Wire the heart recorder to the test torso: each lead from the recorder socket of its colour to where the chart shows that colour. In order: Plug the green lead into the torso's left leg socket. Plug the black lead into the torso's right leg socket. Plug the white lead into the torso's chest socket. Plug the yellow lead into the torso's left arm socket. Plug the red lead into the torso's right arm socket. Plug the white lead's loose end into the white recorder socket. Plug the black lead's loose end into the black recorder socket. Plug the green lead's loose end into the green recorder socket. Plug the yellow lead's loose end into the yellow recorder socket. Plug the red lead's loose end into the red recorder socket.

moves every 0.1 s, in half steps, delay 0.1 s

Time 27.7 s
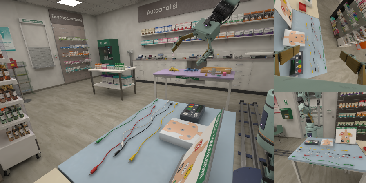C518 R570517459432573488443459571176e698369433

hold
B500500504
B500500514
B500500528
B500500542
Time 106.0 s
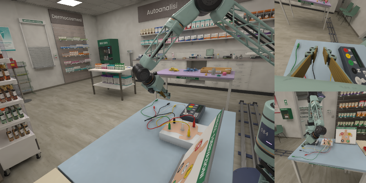C518 R551589493556563554572494431028e587450437

R500522516527498487500
R505522514519498490500
R507520513512498495500
R507516509506498497500
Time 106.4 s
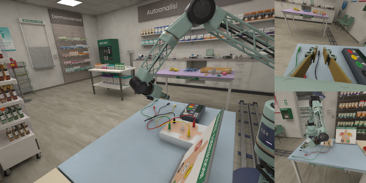C518 R551594496561549563572499431028e577463435

R505510506
hold
R502500502
hold
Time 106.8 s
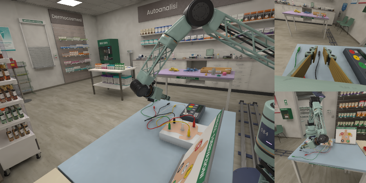C518 R551596497561547564573500431028e576466435

hold
R509512509500498500500
R518524518500496500500
R518534520
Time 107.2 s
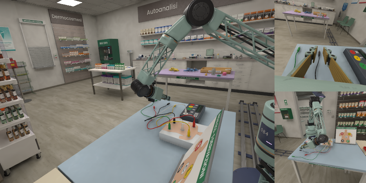C518 R553597498560547565573500432028e576465435

R511536513500496500500
R505536506
R502530502
R500522500
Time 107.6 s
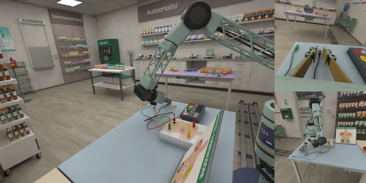C518 R555604501559547566575500433028e574469437

R500516500
hold
hold
R500500500500500500472
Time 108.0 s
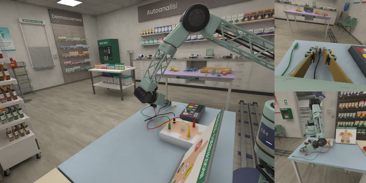C518 R555607501559547566575500434028e573471437

R500500500
hold
hold
hold
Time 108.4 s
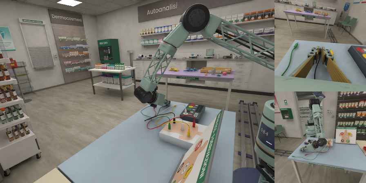C518 R555607501559547566575500434011e573471437

hold
hold
hold
R500480500498500500500
R500460498494500503500
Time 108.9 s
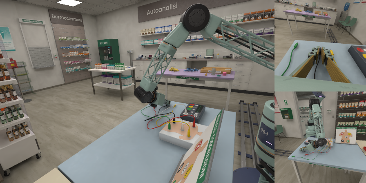C518 R555607501559547566575500434011e573471437

R503448494483500508500
R507452489471500513500
R511460487465498516500
R510470483464498518500
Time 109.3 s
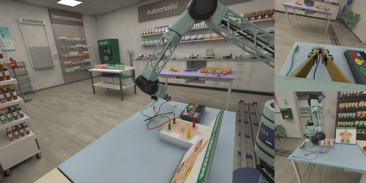C518 R556597499555558560576496435011e581458438

R510478481464498518500
R510478477464498518500
R514478475464496518500
R520480474462496518500
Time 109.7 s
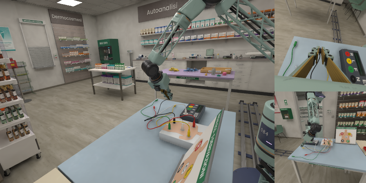C518 R558592495545577545579490439011e595441442

R523482472462496518500
R525482469462498518500
R525482467464496518500
R525482467464496520500
